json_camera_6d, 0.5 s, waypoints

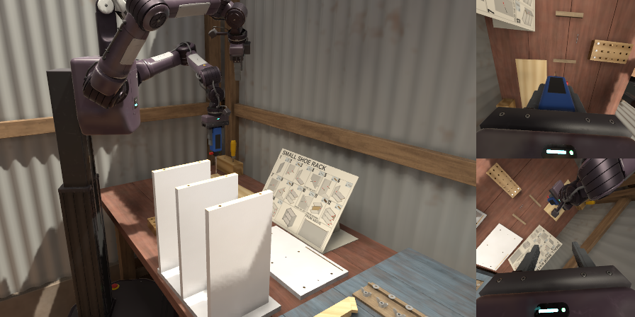R 3 -321 1313, 4 75 67, 9 -67 74, 66. L -98 -73 1551, 0 95 31, -84 17 -52, 42. Base. Camera 711, 1 -95 -31
{"right": {"position": [0.003, -0.321, 1.313], "rotation": [-0.995, -0.034, 0.097, 0.095, -0.666, 0.740], "gripper": 0.066}, "left": {"position": [-0.098, -0.073, 1.551], "rotation": [0.544, 0.263, -0.797, -0.839, 0.169, -0.517], "gripper": 0.042}, "base": [0.000, 0.000, 0.000]}

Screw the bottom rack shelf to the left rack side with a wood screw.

{"right": {"position": [0.003, -0.320, 1.311], "rotation": [-0.995, -0.034, 0.097, 0.095, -0.667, 0.739], "gripper": 0.065}, "left": {"position": [-0.131, -0.021, 1.389], "rotation": [0.534, 0.265, -0.802, -0.845, 0.169, -0.507], "gripper": 0.032}, "base": [0.000, 0.000, 0.000]}
